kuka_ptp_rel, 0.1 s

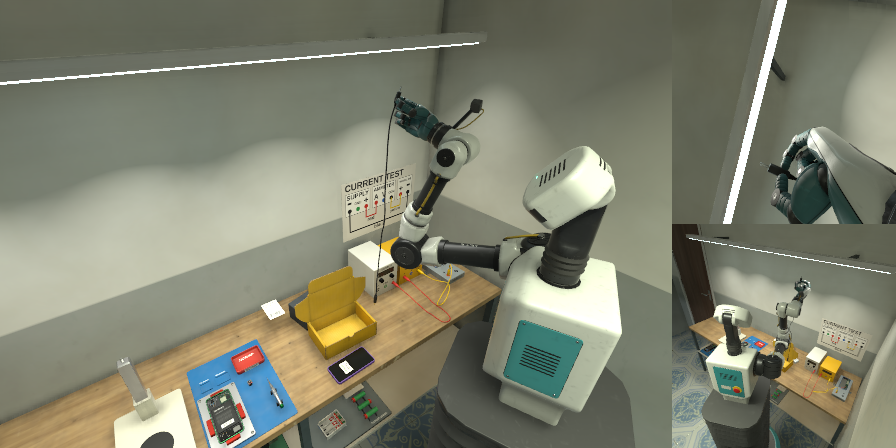R joints 72 0 130 -8 -88 105, 440 -249 837, 75 46 48, 52 -85 0, 0, tips 19 35 106, 20 55 108, 6 45 62, -10 43 56, -22 42 51. Torso joints 426. Base. Camera 57 614 999, 49 -72 -50, -84 -54 -4

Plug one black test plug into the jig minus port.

GRIP(0.0)
